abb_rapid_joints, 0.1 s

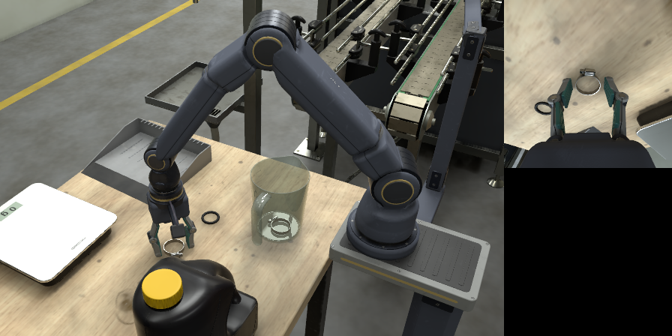R joints -25 37 -5 108 5 35 57, 488 152 16, 0 0 -100, 64 77 0, 55. Camera -18 732 782, 39 -70 -60, -88 -48 0
MoveAbsJ [-25.5,36.8,-4.8,108.5,5.5,35.1,57.2], vmax, fine, tool0;
g_MoveTo 55.2;

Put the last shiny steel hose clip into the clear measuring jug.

g_MoveTo 34.2;
